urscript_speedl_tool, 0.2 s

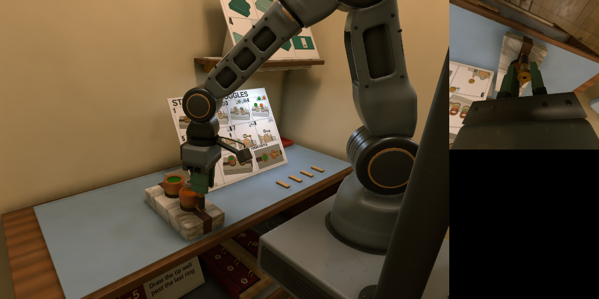R -40 308 573, 0 100 0, -33 0 -94, 23. Base. Camera 1291, 1 36 93, 100 -3 0

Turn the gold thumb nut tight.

speedl(in_tool([0.002, 0.006, 0.000, 0.00, 0.01, 2.25]), a=5)
rq_move(222)
set_base([0.000, 0.000, 0.00])
